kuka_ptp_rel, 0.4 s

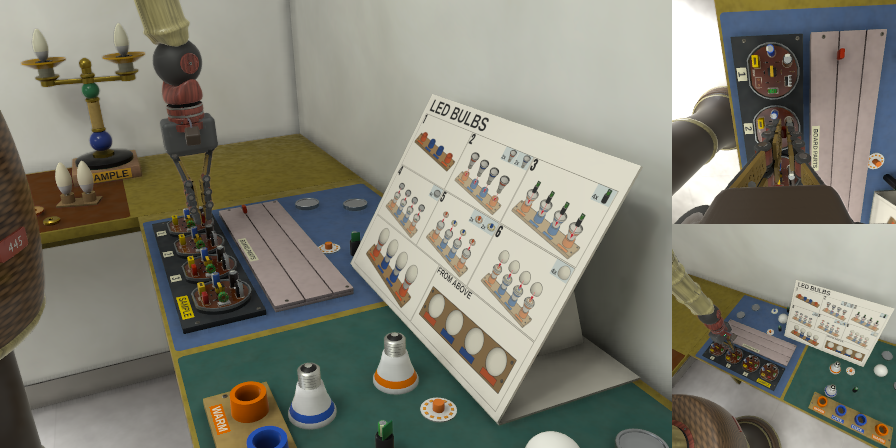R joints -51 30 48 90 0 11 -66, 331 369 860, 1 1 -100, 89 46 1, 7. Torso joints 404. Base. Camera 735 -705 1286, -13 91 -39, 99 11 -6

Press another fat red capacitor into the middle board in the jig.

PTP_REL {A1 0.93, A2 -1.22, A3 2.73, A4 3.23, A5 -0.43, A6 -4.64, A7 -0.50}
GRIP(0.1)
